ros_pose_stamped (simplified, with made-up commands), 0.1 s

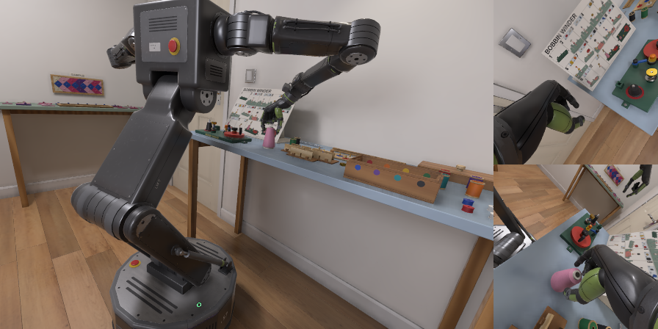R 316 -223 884, 0 0 -100, 8 100 0, 33, tips 15 14 124, 15 80 126, 6 43 74, -10 40 66, -21 39 60. L 445 302 1015, 1 0 -100, -77 64 -1, 9, tips 15 -30 125, 15 -64 126, 6 -43 74, -10 -40 66, -22 -39 59. Base. Camera -595 -603 1005, 85 45 -28, 49 -87 9
right_pose: {position: {x: 0.3164, y: -0.2226, z: 0.8837}, orientation: {x: -0.042, y: -0.999, z: 0.000, w: 0.000}}
right_gripper: {position: 0.0331}
right_thumb: {thumb_x: 0.0155, thumb_y: 0.0136, thumb_z: 0.1245}
right_index: {index_x: 0.0155, index_y: 0.0801, index_z: 0.1257}
right_middle: {middle_x: 0.0065, middle_y: 0.0433, middle_z: 0.0740}
right_ring: {ring_x: -0.0098, ring_y: 0.0404, ring_z: 0.0657}
right_little: {little_x: -0.0213, little_y: 0.0388, little_z: 0.0596}
left_pose: {position: {x: 0.4451, y: 0.3023, z: 1.0146}, orientation: {x: -0.424, y: 0.906, z: -0.002, w: 0.002}}
left_gripper: {position: 0.0087}
left_thumb: {thumb_x: 0.0151, thumb_y: -0.0299, thumb_z: 0.1246}
left_index: {index_x: 0.0150, index_y: -0.0638, index_z: 0.1257}
left_middle: {middle_x: 0.0064, middle_y: -0.0433, middle_z: 0.0738}
left_ring: {ring_x: -0.0099, ring_y: -0.0400, ring_z: 0.0661}
left_little: {little_x: -0.0217, little_y: -0.0392, little_z: 0.0595}
base: {forward: 0.0000, left: 0.0000, turn_left: 0.000}

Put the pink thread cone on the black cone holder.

right_pose: {position: {x: 0.3164, y: -0.2225, z: 0.8838}, orientation: {x: -0.042, y: -0.999, z: -0.001, w: 0.000}}
right_gripper: {position: 0.0262}
right_thumb: {thumb_x: 0.0155, thumb_y: 0.0186, thumb_z: 0.1245}
right_index: {index_x: 0.0154, index_y: 0.0751, index_z: 0.1257}
right_middle: {middle_x: 0.0065, middle_y: 0.0434, middle_z: 0.0736}
right_ring: {ring_x: -0.0099, ring_y: 0.0406, ring_z: 0.0654}
right_little: {little_x: -0.0211, little_y: 0.0388, little_z: 0.0597}
left_pose: {position: {x: 0.4450, y: 0.3022, z: 1.0147}, orientation: {x: -0.424, y: 0.906, z: -0.002, w: 0.002}}
left_gripper: {position: 0.0086}
left_thumb: {thumb_x: 0.0152, thumb_y: -0.0297, thumb_z: 0.1246}
left_index: {index_x: 0.0157, index_y: -0.0636, index_z: 0.1254}
left_middle: {middle_x: 0.0063, middle_y: -0.0434, middle_z: 0.0740}
left_ring: {ring_x: -0.0099, ring_y: -0.0401, ring_z: 0.0660}
left_little: {little_x: -0.0214, little_y: -0.0391, little_z: 0.0598}
base: {forward: -0.0001, left: -0.0001, turn_left: 0.000}
